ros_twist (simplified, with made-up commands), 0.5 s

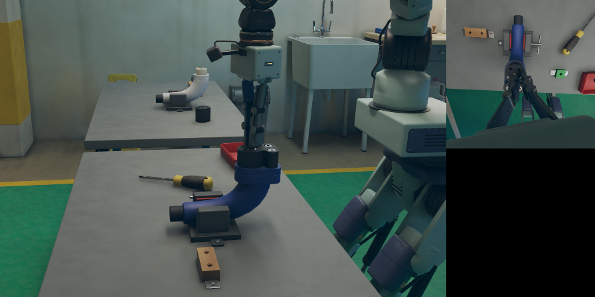R 453 217 191, 0 -1 -100, 33 -94 1, 8. Base. Camera 662 1175 476, -15 -94 -30, -99 15 2

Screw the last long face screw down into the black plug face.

twist: {linear: {x: 0.000, y: -0.001, z: 0.003}, angular: {x: 0.01, y: 0.01, z: 1.44}}
gripper: {position: 0.023}
cmd_vel: {linear: {x: 0.000, y: 0.000}, angular: {z: 0.000}}
